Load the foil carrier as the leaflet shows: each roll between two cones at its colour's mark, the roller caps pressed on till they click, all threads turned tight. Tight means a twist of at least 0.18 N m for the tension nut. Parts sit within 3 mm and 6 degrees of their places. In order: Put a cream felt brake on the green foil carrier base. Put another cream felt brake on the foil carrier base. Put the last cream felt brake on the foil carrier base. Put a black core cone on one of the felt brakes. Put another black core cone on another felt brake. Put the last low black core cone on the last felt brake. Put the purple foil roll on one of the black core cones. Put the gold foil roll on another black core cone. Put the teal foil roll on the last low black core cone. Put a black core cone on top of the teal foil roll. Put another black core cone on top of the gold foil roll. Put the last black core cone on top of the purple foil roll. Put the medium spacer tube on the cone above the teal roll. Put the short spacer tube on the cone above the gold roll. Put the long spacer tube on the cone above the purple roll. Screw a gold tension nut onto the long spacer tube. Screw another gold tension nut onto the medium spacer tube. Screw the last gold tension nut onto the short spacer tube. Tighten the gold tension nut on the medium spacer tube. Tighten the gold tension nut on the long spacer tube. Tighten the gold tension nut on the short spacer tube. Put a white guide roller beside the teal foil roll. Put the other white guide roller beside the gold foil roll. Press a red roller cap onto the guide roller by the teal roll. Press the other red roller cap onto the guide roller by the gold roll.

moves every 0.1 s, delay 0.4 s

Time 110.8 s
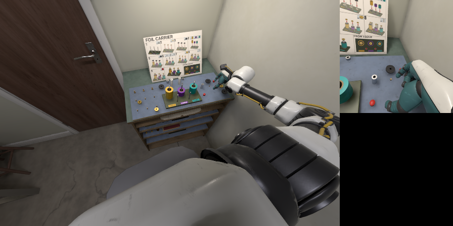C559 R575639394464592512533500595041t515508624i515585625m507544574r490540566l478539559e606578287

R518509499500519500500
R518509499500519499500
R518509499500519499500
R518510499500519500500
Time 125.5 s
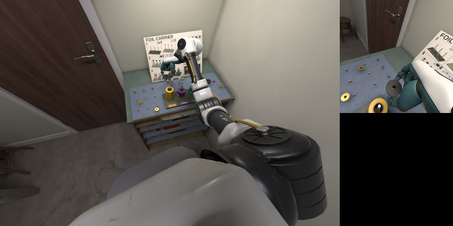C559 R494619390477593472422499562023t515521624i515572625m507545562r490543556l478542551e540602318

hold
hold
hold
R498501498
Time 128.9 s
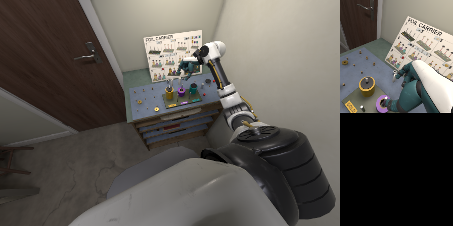C559 R521619393467592480447500585037t515511624i515582626m507543574r490541565l478540558e569601309

R545513521500520499500
R543515521500520499500
R541518520500519499500
R540522519501519499500
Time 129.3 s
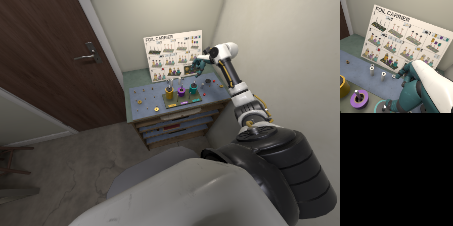C559 R539622403463592489471500596037t515511624i515582626m507543574r490540566l478540560e578596308

R537528517501519500500
R531532515500519500500
R522535510500518499500
R512536505500515499500
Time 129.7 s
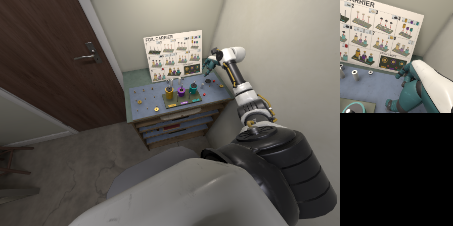C559 R558629413462592499498500600037t515511624i515582626m507543574r490540566l478540560e579594309

R504529501500510499500
R499519499
R498508499501502499500
hold
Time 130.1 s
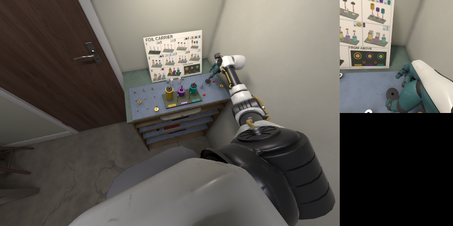C559 R572642420463592509525501597037t515511624i515582626m507543574r490540566l478540560e573596311

hold
hold
hold
R498498498
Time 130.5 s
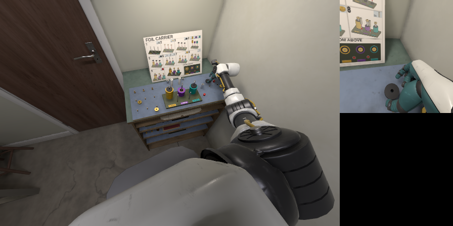C559 R573651421464593512534500594037t515511624i515582626m507543574r490540566l478540560e569598312

hold
R498498498
hold
hold
hold
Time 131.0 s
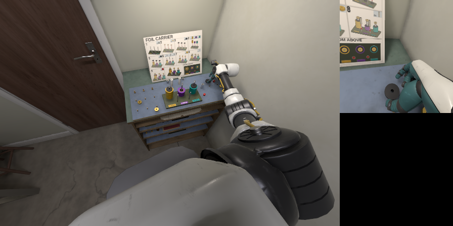C559 R573651421465593513534500594037t515511624i515582626m507543574r490540566l478540560e569599312

R499504497
R499510497
R499512497
R500508498
R500503498
hold
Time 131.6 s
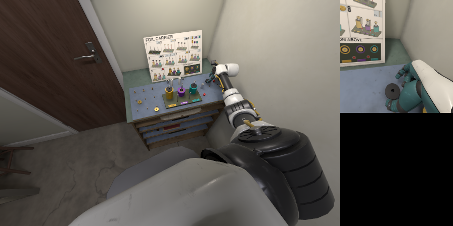C559 R573652421465593513534500594037t515511624i515582626m507543574r490540566l478540560e568599311

hold
hold
Rt500512500i500489500
hold
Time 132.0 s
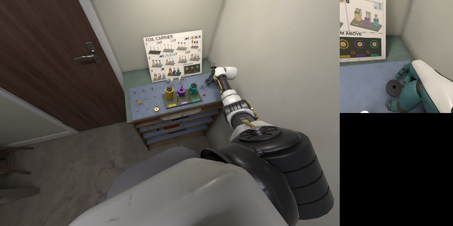C559 R573657420465593513534500594037t515511624i515582626m507543574r490540566l478540560e567599312

Rt500511500i500489500
Rt501503500i501494499l501500500
Rt501506499i501491498m500500498r500501498l501500498
Rt501510498i502487497m500500497r500500497
Rt501512498i501489498m500500497l501500497
Rt501513497i501488497m500500497r500500497
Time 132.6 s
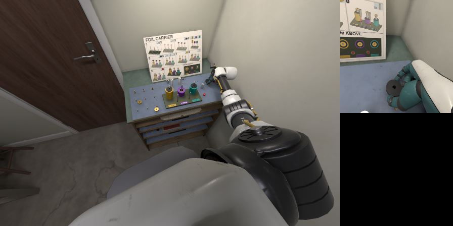C559 R573657420465593513534500594023t515520625i515574626m507543574r490540566l478540560e567599312

Rm500500497r500500497l501500498
Rm500500497l500500498
Rm500500497r500500497l500500498
R499495499
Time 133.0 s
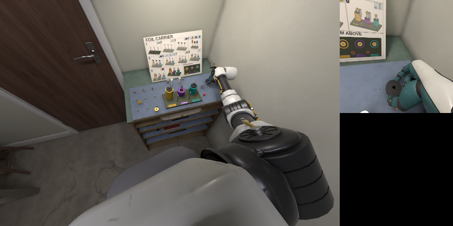C559 R573657420465593513534500594022t515520625i515571625m507544571r490540563l479540557e567599312

R499491499i502488498m500500497r500501497l500501498
R499486498
R500483497m500500497l500501498
R500478498500498500500
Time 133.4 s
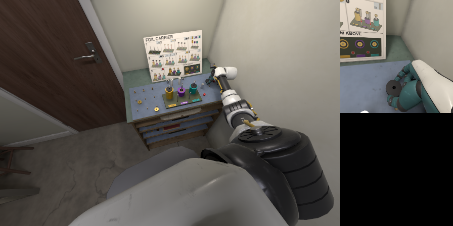C559 R573657420465593513534500594022t515520624i515571625m507544568r490540560l479540555e567599312

R499472499500495500500m500501498r499501499l500501498
R495466497500491500500
R491461494500485500500
R485461490500481500500r500502499
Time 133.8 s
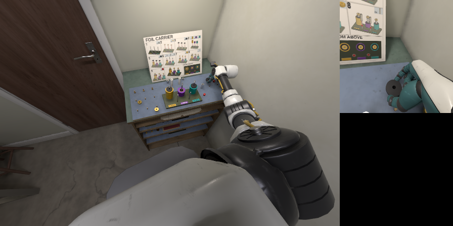C559 R573653420465593513534500594022t515521624i515572626m507544564r490541557l479541553e569599311

R478463486500480501500
R472469483500480501500
R469474481500480500500
R467478480500480500500
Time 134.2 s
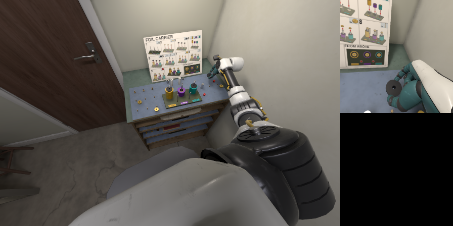C559 R571641419464593508522500597022t515521624i515572626m507545563r490542557l478542551e574596310

R464481479499479501500
R464484479499480501500
R463486479500480501500
R463487478500480500500
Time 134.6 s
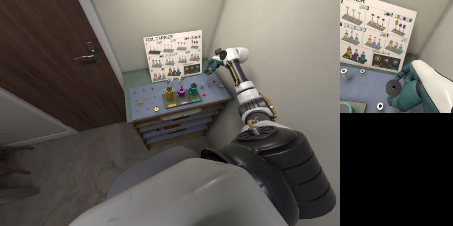C559 R561628413463593498494499600022t515521624i515572626m507545563r490543556l478542551e580592309

R462489478500480500500
R462491478500480501500
R462493477500480501500
R462496477499480500500
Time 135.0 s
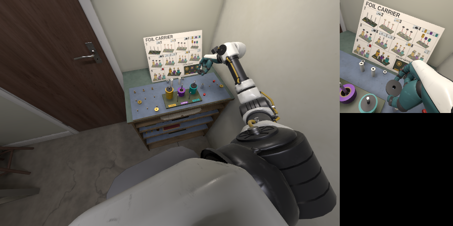C559 R547622405465593488467500594022t515521624i515572626m507545563r490543556l478542551e580592309

R463499478500480500500
R469504482500484500500
R479509488500490500500
R489509493499495500500
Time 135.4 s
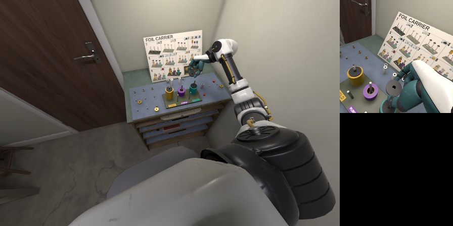C559 R532619395469593478441499581022t515521624i515572626m507545563r490543556l478542551e575595311

R496505496
hold
hold
hold
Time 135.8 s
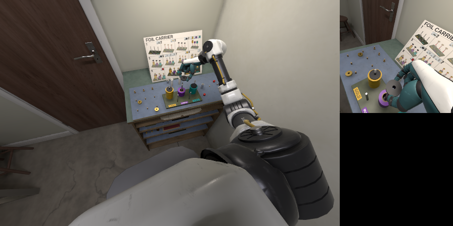C559 R520621388475593472425500566022t515521624i515572626m507545563r490543556l478542551e567599312

hold
hold
R500498499
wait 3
R500501498
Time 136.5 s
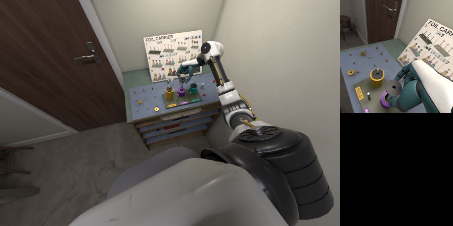C559 R519623388476593471424500564022t515521624i515572626m507545563r490543556l478542551e566600312

R501504498
R501505498
R500506498
R499509498501500500500
R499513498
R499518499
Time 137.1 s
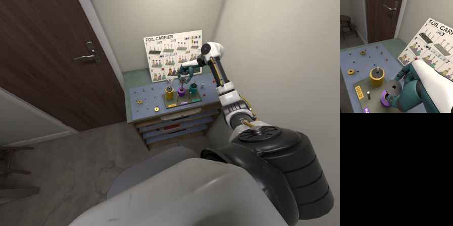C559 R519624387476593471424500564022t515521624i515572626m507545563r490543556l478542551e566600312

R499522499
R500524498
R500523498
R500520499
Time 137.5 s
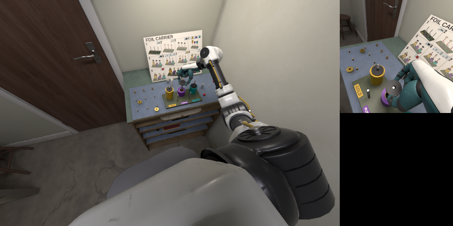C559 R519629387476593472424500565022t515521624i515572626m507545563r490543556l478542551e566602311

R499516499
R499508499
R500502498
R500499498501500499500
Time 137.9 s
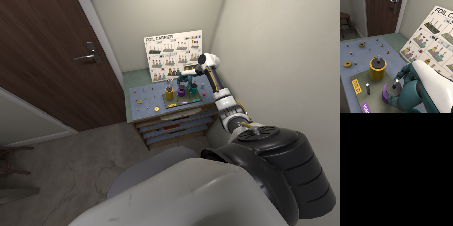C559 R519639387476593472424500564022t515521624i515572626m507545563r490543556l478542551e564604309

hold
hold
R500498499t501509499i500490498
R500496500t500503500i500497500
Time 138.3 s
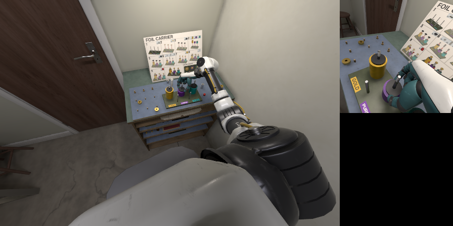C559 R519643387476593472424499564022t515521624i516572626m507545563r490543556l478542551e562605308

R503493506500501500500t500499500i500501500
R505490514500504500500t500497500i501503500
R504487524501509499500t500495500i501505500
R500486529501515498500t500494500i500507500m500499505r500498504l500499504
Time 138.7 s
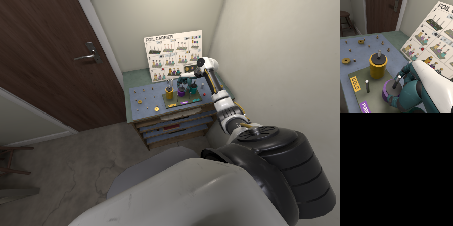C559 R519643387476593472423500564023t515520624i515572626m507545563r490543556l478542551e562605308

R495485531502518498500t500496500m500498507r500499503l500499503
R491485530502518498500m500499509r500498507l501498506
R487486530502518497500r500499504l500500503
R482488528502519497500m499501504r500500504l500500503
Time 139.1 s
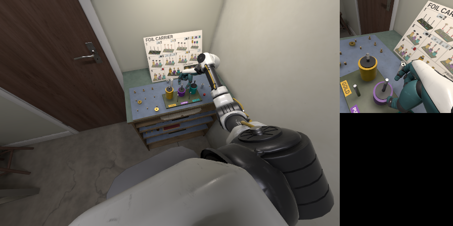C559 R521639395474593475430500571029t515517624i516576626m507545563r490543556l478542551e560603312

R478490526502519497500r500500502l500500502
R475493523502518497500m500500502r500500502
R471497520502518497500r500500502
R468504515501519497500r500500502l501500501
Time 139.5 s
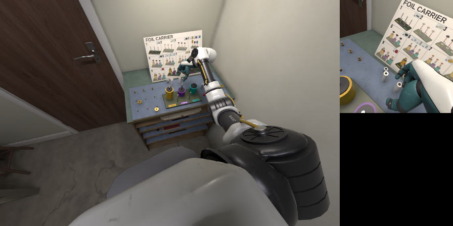C559 R517634408472594483450501587033t515514624i515580626m507543572r490541563l478540556e552601317

R469512508501519497500r500499501
R471520503501519497500
R478527498501518497500l500499501
R484529495501517497500
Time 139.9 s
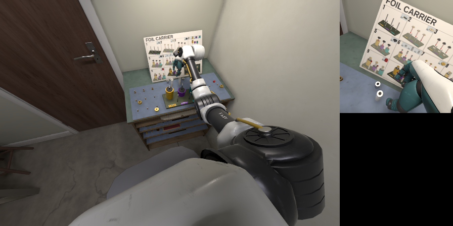C559 R507633418472596492474500597033t515514624i515580626m506543574r490541565l478540558e538599320

R491525494501512498500
R496517496501506499500
R499508498
hold
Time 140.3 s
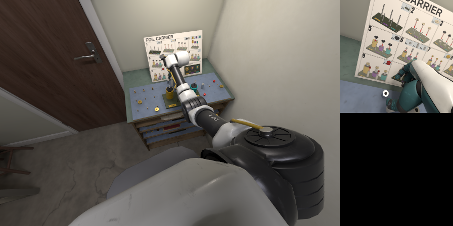C559 R497642420475597500500501600033t515514624i515580626m507543574r490540566l479539559e524600318

R499498499500500500500
hold
R500499498t500506500i499494500
R501505498t500502500i500498500
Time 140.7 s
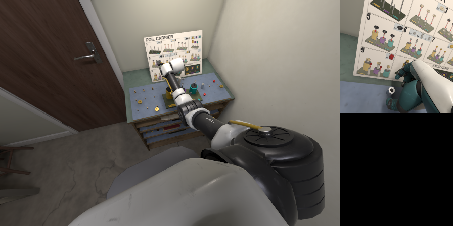C559 R495649420476597502509500600033t515514624i515580626m507543574r490540566l479539560e521602315

R501511498t500507499i500494499m500500499r500500499l500500499
R500511498t500504500i500494500m499500500r500500501l501500500
R499508498i500495500
R499504498t500503500i500496500r500500501
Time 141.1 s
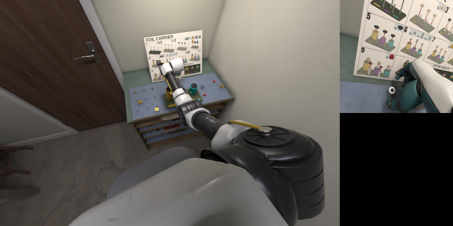C559 R496650420476597502509500600029t515516624i515577626m507543574r490540566l479539560e520602315

Rt500503500i500496500
R500498499t500504500m501500500
hold
Ri500496499r500500499
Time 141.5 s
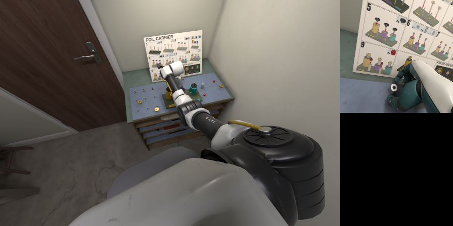C559 R496654419476597502509500600022t515521624i515572626m506543574r490540566l479539560e520602315

Rt500503500i500495500
Rt500511500i501490500
Ri500495500
Rt499504500i500494500
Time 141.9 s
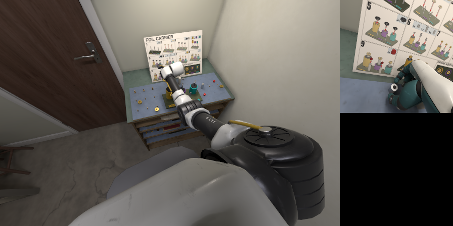C559 R496655419476597502509500600016t515524624i515568626m507543574r490540566l479539560e520602315

Rt500500499i500496499
Rt500504498i501491497m500500499r500501499l500500499
Rt501510497i502489496m500500497r500500497l500500497
Rt502512497
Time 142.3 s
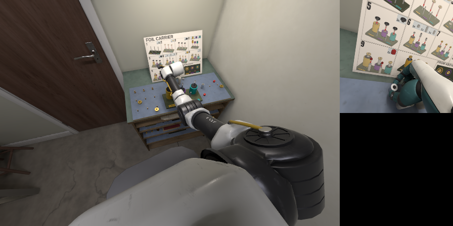C559 R496655419476597502509500600005t515532625i516562626m507543574r490540566l479539560e520602315

Rm500500497r500500497l501500497
Rt501512497m500500497r500500497l501501497
Rm500500497r500500497
Ri501490497m500500497r500500497l500500498
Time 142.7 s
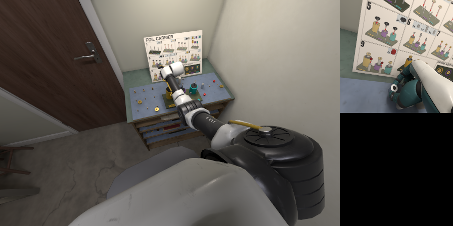C559 R496655419476597502509500600005t515531624i516558625m507543572r490540564l479539558e520602315

R500497498t501511497m500500497r500500497l500500498
R500493498
R500489499m500500497r500501498l500501498
R499485499
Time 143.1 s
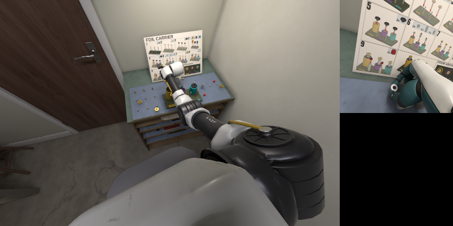C559 R496655419476597502509500600005t515532624i516559625m507543569r490540560l479540554e520602315

R499482499
R500476498500497500500m500501498r499501499l500501499
R501471498500494500500
R504465497500488500500
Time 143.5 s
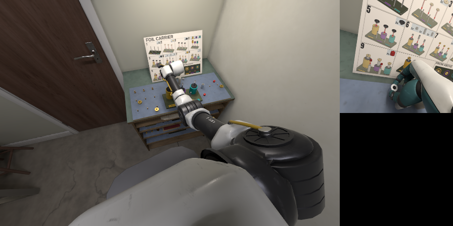C559 R496652419476597502509500600005t515532624i516559625m507544565r491540558l479540552e520603315

R508463494500484500500r500502499
R515464491500481500500
R521468487500481500500
R526473484499481500500
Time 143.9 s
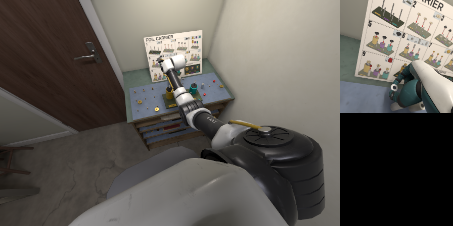C559 R496643419476597501503500600005t515532624i516559625m507544563r490541557l478541551e522603315

R528478482499480500500
R530482481500480500500
R532485480500481501500
R533487480499481501500
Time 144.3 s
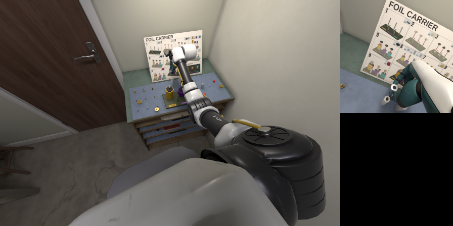C559 R503629415477597495477499597005t515532624i516559625m507545563r490543556l478541551e531602317

R533489479499481500500
R533490479499481500500
R533492479500481501500
R534494479500480501500
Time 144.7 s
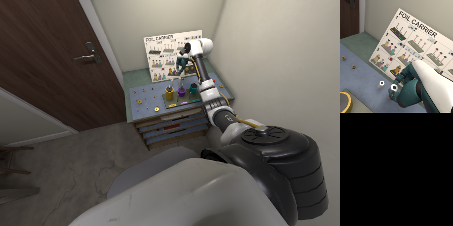C559 R515623408479597489452499587005t515532624i516559625m507545563r490543556l478541551e547601317

R532496480499482500500
R527499483499486500500
R519502487499492500500
R510501492500496500500
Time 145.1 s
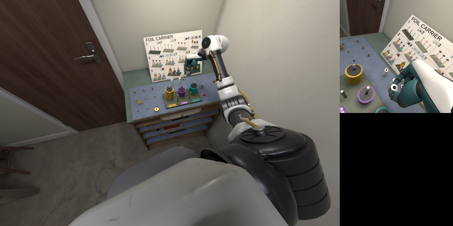C559 R529620399483597484430499571005t515532624i516559625m507545563r490543556l478541551e563597316

R503499496
hold
hold
R499500499
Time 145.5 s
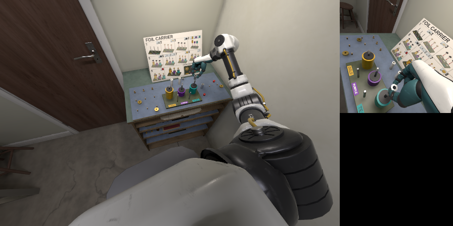C559 R539620393486597480418500558005t515532624i516559625m507545563r490543556l478541551e574592314

R499503498
R499505498
R499506498
R499509499500500501500
R499512499
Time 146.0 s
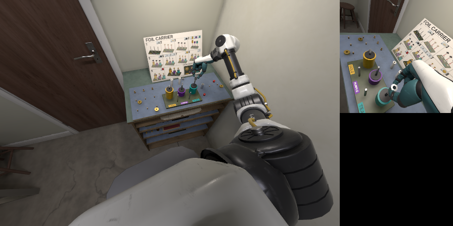C559 R539621393486597480418500557005t515532624i516559625m507545563r490543556l478541551e575592313

R500516498
R500518498
R500517498
R499513499
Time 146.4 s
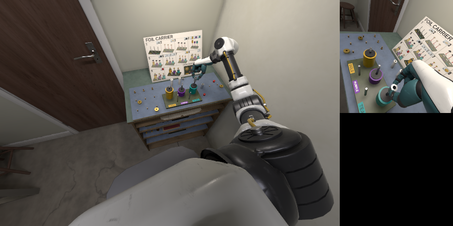C559 R539624393486597480418500557005t515532624i516559625m507545563r490543556l478541551e575593313

R499507499
hold
hold
Rt501508498i501492498
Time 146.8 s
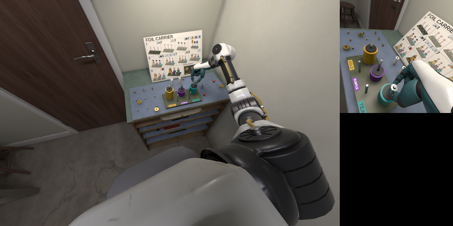C559 R539632393485597480418499557005t515532624i516559625m507545563r490543556l478541551e573595312

R500496499t500503499i500497499
R504495504t500499500i500501500
R508496511502500499500t500497500i500503500
R510501521506498496500t500495500i500505500
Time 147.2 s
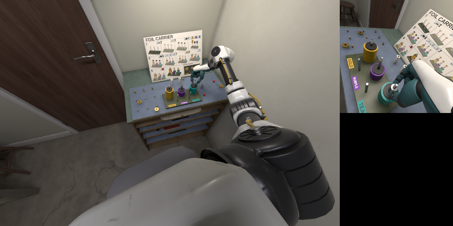C559 R539634393485597480418499557005t515532624i516559625m507545563r490543556l478541551e573596311

R509507529511496493500t500493500i499510500m500501503r500498504l500500503
R503511534513496491500m500499504r500499504l500499503
R497515535514496490500m499499508r500498507l501498506
R490517533515495490500m499499508l500499503
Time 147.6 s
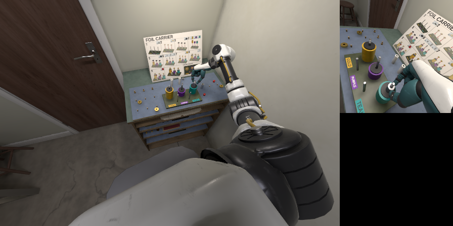C559 R541633395486597481418499557007t515531624i516560625m507545563r490543556l478541551e572595313

R486518531516495490500m500500503r500500503l500500503
R480518529516495491500m500500502r500500502l500500502
R475518526516496491500m500500502r500500502
R470517522516496491500
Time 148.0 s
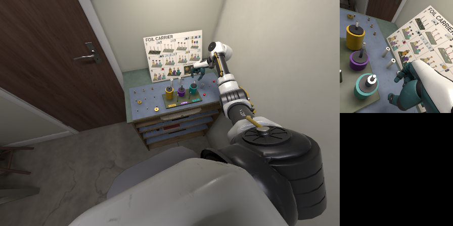C559 R543638409497600496415499553018t515524624i515570626m507544568r490541560l478540554e560592321

R468516516515496492500r500500502l500500501
R472512509511497494500
R478509503507498497500
R488503500504499499500l501499501
